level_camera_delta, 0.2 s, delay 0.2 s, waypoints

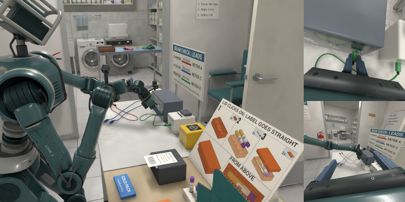R -144 274 974, 9 7 99, 95 -31 -6, 110. L 33 558 1360, 55 82 17, 30 -1 -95, 12. Base. Camera 611, 0 33 94, 100 1 0

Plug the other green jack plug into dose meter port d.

R499500500 L499500500500501500521 B500500500
